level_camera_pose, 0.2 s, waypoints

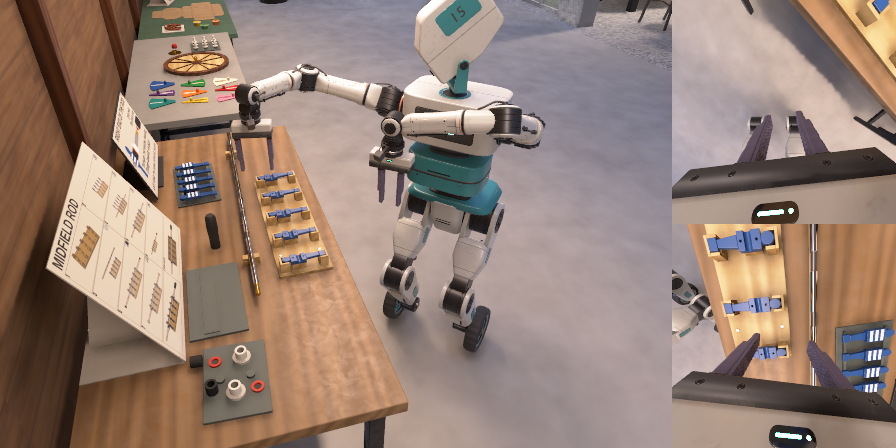R -286 871 1549, 2 100 0, -100 2 -2, 88. L 155 889 1356, 0 100 0, -91 0 41, 44. Base. Camera 994, -1 59 81, 100 2 0
R429718637502600500400502498088 L539722589500600500409500541044 B500500500

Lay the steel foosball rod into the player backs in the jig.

R417723636501600500401501483048
